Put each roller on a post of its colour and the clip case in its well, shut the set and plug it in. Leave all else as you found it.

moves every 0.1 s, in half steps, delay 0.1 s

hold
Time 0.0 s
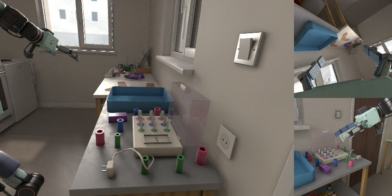C519 R396524464521549584406487531138e311443381

hold
Re502500491
hold
Re503500490
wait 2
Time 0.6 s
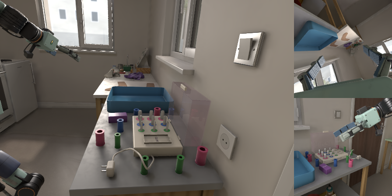C519 R396524464521549584406487531138e312443379

hold
hold
B505497500
B515492500
B527485500
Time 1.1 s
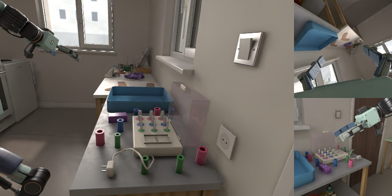C519 R399524463522549584406488531138e314443378

B538479500
B546475500
B552472499
B553471499
B553471500
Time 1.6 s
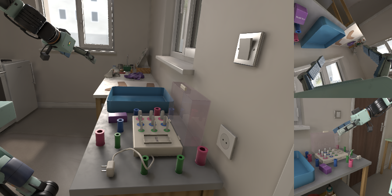C519 R425524451522549584406487532138e341443366

B548474500
B541478500
B531483500
B519489500
B508496500
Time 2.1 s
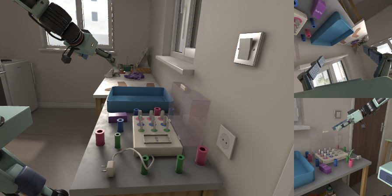C519 R446524441521549584406487531138e362443357

hold
hold
hold
hold
hold
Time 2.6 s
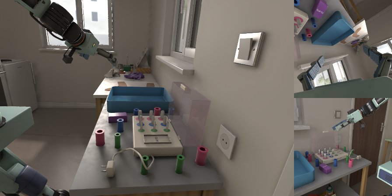C519 R446524442522549584406487531138e362443357

R504510498491492492460
R508520494480482483460
R513530490471472475460
R515536489465464470460
R518538489465462467460
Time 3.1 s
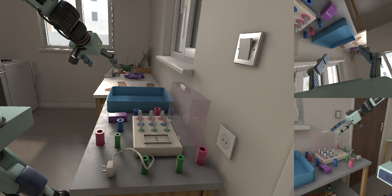C519 R449530440515562577401509512099e367443360

R519538487463460466460
R516538487463456466463
R516536487466456469500
R516536487469454468500
R518536489469452468500
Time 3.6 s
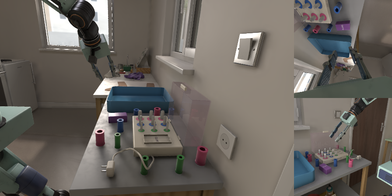C519 R454541436510581558414536465048e376443364

R518536489471452470500
R516536487471452470500
R516536487471452472500
R516538487471450472500
R516540487474448472500
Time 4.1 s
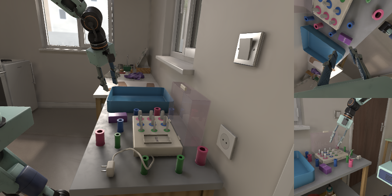C519 R458550433511591541447540425048e382444368

R516542487475446474500
R516542487474446475500
R518544489474446475500
R516546487476446476500
R516548487476446476500
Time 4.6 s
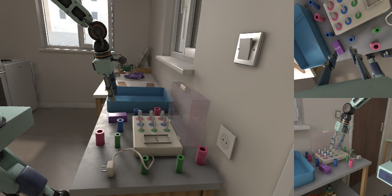C519 R463563429517596523506523403048e390446374

R516552487477444478500
R515550489479446479500
R512542489485458484500
R508530494488472490500
R504514495494486495500
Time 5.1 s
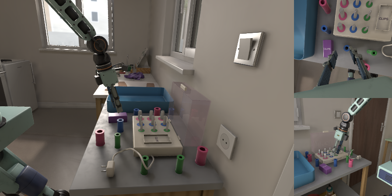C519 R467575426524596515550501413048e397449379

hold
hold
hold
R505520494498502499500
R511540491498504499500
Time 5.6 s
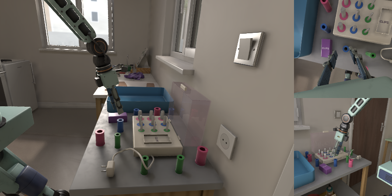C519 R468576425525596515551500414048e398449380

R511556491500504500500
R511556491
R510550495
R506540500
R502522501
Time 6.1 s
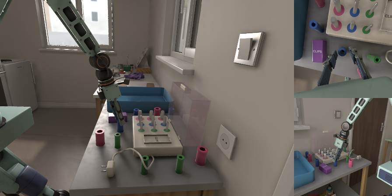C519 R470590424525596514550500413048e407454385

hold
R500500500
R500500500500502500479
hold
R500500500500500500500
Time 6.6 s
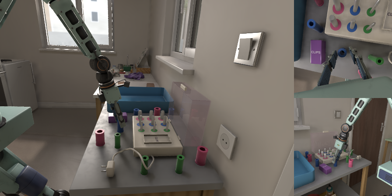C519 R470591424526596514549500413048e408455386

R500500500
hold
hold
hold
hold
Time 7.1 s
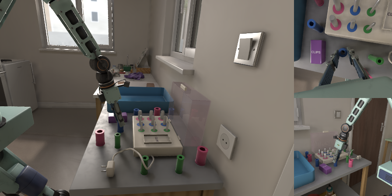C519 R470591424526596514549500413031e408455386

hold
R500500500500500500494
hold
hold
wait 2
R500478500
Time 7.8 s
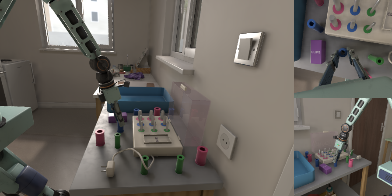C519 R470591424526596514549500413031e408455386

R500452500
R506424500500502500500
R516408500500504500500
R535410499500504500500
R558422497500506500500
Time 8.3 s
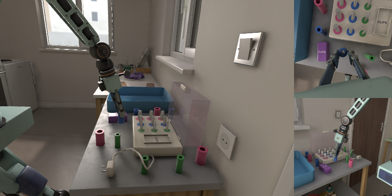C519 R473573424526596514547500412031e398449379

R581442498502506501500
R595460500500506500500
R603474499
R602478501501504498500
R604478502501506498500
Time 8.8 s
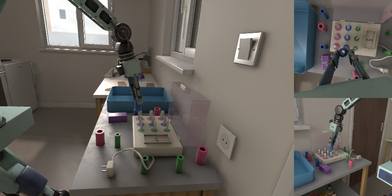C519 R496560423526596512543500410031e410455381

R601484502501506498500
R598496502
R591510502501504498500
R560526501501506498500
R526534501
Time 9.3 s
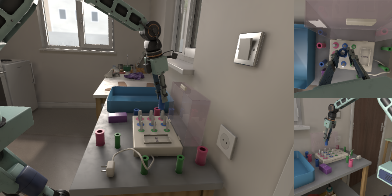C519 R522560424525596511539500408031e427467385

R506524500
R500508500500500497500
hold
hold
hold
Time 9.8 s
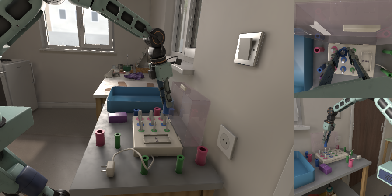C519 R523564424527596511538500407031e428468385

hold
hold
R499500502
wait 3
R499510502
R497520503
R497530503
R500534500
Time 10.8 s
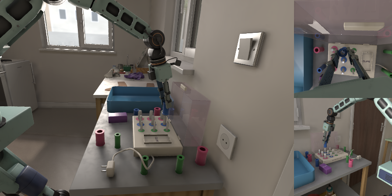C519 R523567425527596511538500408031e429469386

R500542500
R500550500
R500546500
R500532500
R498514499
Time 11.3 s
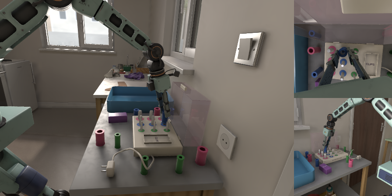C519 R523578425527596511538500408031e432472387

hold
hold
R500500500500502500510
hold
hold
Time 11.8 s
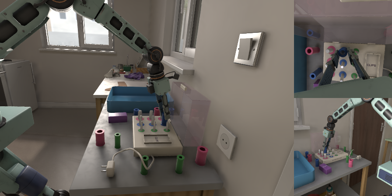C519 R523579425528595511537500407039e432472387

hold
R500496500
R497480500500498500500
R495460503500496500513
R488454526503492497500
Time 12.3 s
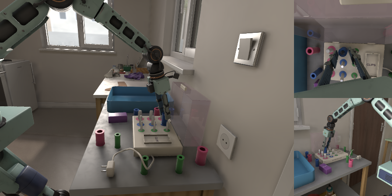C519 R522576425527595511538500408041e430471386

R483458557502488494500
R479482580502488494500
R481502592502488494500
R482512598504490495500
R483512596504490495500
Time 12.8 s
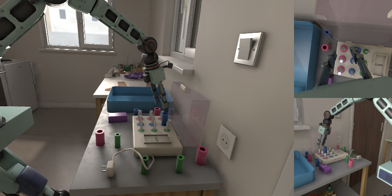C519 R518571443531594517548500412054e427470393

R485526588504488495500
R490538579504488493500
R498542551504490495500
R503536521503494497500
R505522504
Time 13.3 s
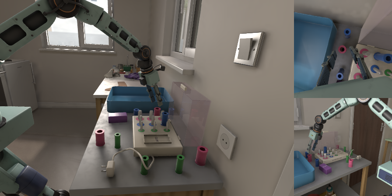C519 R515579463532592522556500417054e429477401

R500508503501498498500
hold
hold
hold
hold
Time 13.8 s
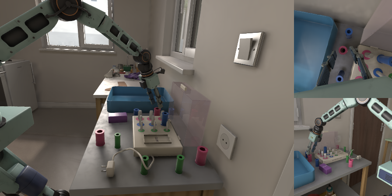C519 R516581463533592523557500418054e430478401

R504520501
R509540505
R510548506
R508540507501500498500
R503524503
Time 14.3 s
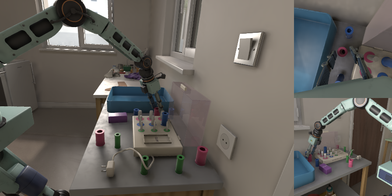C519 R518590465533591523557500418054e433483403

R500510500
hold
R500500500500500500479
hold
hold
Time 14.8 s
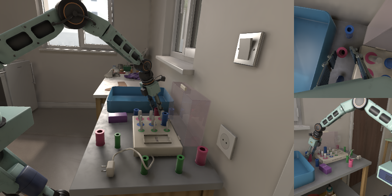C519 R518591465533591523557500418041e433484403

hold
hold
hold
R500480500500500500496
R498456499
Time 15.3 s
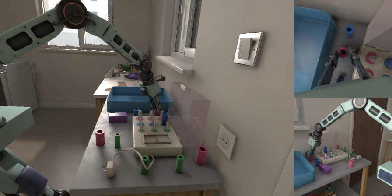C519 R518590465533591523557500418036e433483403

R492432491500498500500
R484422479
R474426459499498502500
R471434441
R486442430500498500500
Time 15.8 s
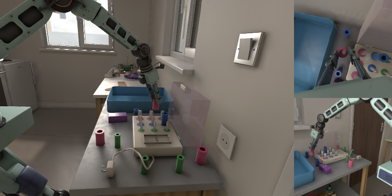C519 R513571456533591524558500419036e425469394

R510448427500496500500
R537454432
R554466443
R543494463e519512490
R523516480
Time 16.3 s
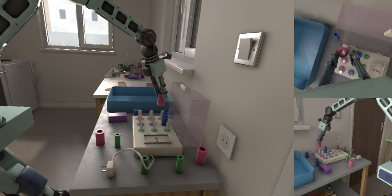C519 R521561440532592524560501420036e426466384

R508516494500498497500
hold
R500500500500500500500
hold
R500502500
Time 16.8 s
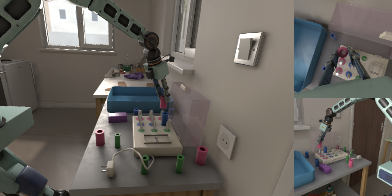C519 R522563439532591525560500420036e427467384

R500512500502500501500
R499526502
R499532502502500501500
R499534502
R500544500
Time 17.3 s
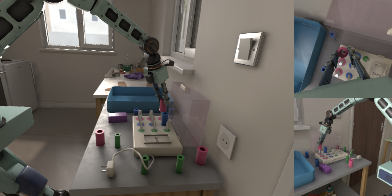C519 R522570439531591525560501420036e429469384

R500552500
R500544500
R498530499
R498516499
hold
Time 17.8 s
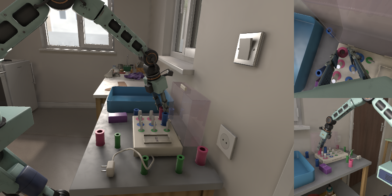C519 R522580439532591526560502420036e433472385

hold
R500500500500500500511
hold
hold
hold
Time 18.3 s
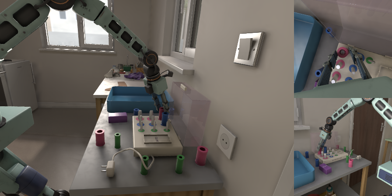C519 R522580439532591526560501420047e433473385

R498496499
R497480497
R490460497499500502500
R470446504499498502500
R450446515497496503500
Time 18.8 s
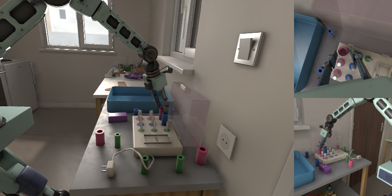C519 R520574439531592525560501420047e431470385

R431474531
R421510540496498502500
R417528545496498502500
R417530547497496503500
R421530546497496503500
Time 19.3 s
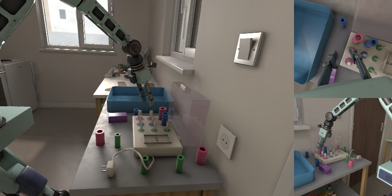C519 R498573449529593524563501422047e418462390

R427530542497498503500
R451532529
R476532516499498502500
R493522508
hold
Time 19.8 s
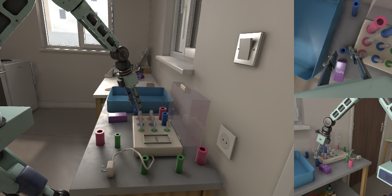C519 R487581456527593523564500423047e415462396

hold
hold
R503520500
R506540500
R507548501
R506540502
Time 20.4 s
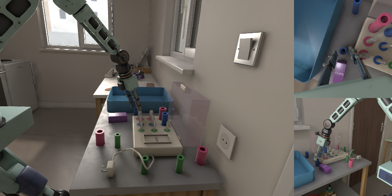C519 R488587457527594523564500423047e418466398

R503522503
hold
hold
R500500500500500500480
hold
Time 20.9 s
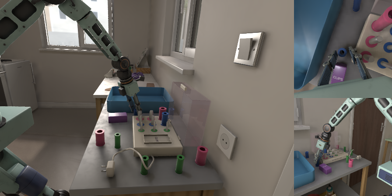C519 R488591457527593523564500423047e420467399

R500500500
hold
hold
hold
R500500500500500500494
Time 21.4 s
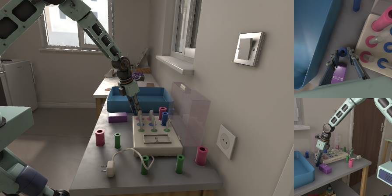C519 R488591457527593523564500423031e420467399

hold
hold
hold
hold
R500478500498502499500
R501454498498504499500
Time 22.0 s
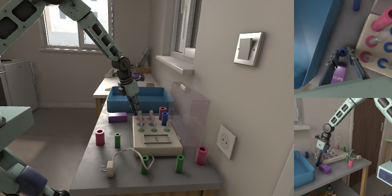C519 R488589457528593523564500423031e418466399

R504430493500506500500
R512418484500510500500
R520418467500512500500
R530424452500514500500
R540438435500514500500
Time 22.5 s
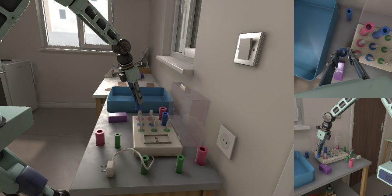C519 R492569450530593520556500417031e411458392

R544452427500512500500
R548460423500512500500
R549468421500512500500
R548484423498512499500
R543500431498512499500
